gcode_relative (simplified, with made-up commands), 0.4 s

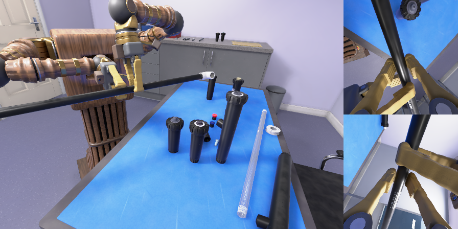R 533 -30 226, 99 0 -11, 11 2 99, 20. L 537 17 228, 28 1 -96, 96 4 28, 19. Camera 999 -163 418, -71 49 -50, 54 84 4

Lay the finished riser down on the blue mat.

T1 G91 G1 X0.0 Y0.0 Z0.0 A0.0 B0.0 C0.0 S45.2
T2 G91 G1 X0.0 Y0.0 Z0.0 A0.0 B0.0 C0.0 S0.2
